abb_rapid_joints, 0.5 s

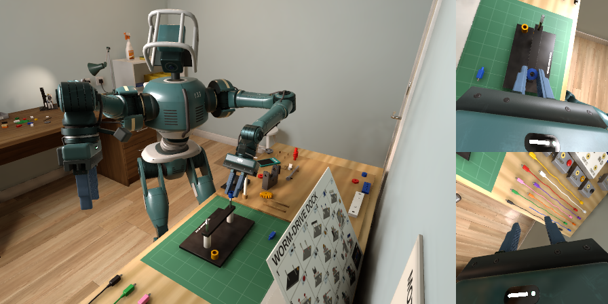R joints 118 33 -118 39 -71 86 -73, 638 -406 293, 26 -7 -96, 93 -25 27, 50. L joints 97 31 -102 96 -89 43 8, 538 1 130, 32 -53 -79, -86 -52 0, 20. Torso joints 333. Base. Camera 1201 -393 637, -79 45 -42, 48 88 3
T_ROB_R: MoveAbsJ [118.4,33.1,-118.0,38.7,-71.1,86.5,-73.0], vmax, fine, tool0;
T_ROB_R: g_MoveTo 50.1;
T_ROB_L: MoveAbsJ [97.4,30.6,-102.3,95.9,-89.2,42.8,7.7], vmax, fine, tool0;
T_ROB_L: g_MoveTo 20.3;
Set_torso [332.9];
Set_base [0.0,0.0,0.0];

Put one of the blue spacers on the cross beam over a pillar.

T_ROB_R: MoveAbsJ [118.2,32.9,-118.0,38.3,-71.0,86.5,-73.3], vmax, fine, tool0;
T_ROB_L: MoveAbsJ [96.7,30.0,-102.5,95.2,-89.6,42.5,7.6], vmax, fine, tool0;
T_ROB_L: g_MoveTo 0.0;
Set_base [0.0,-0.2,0.0];
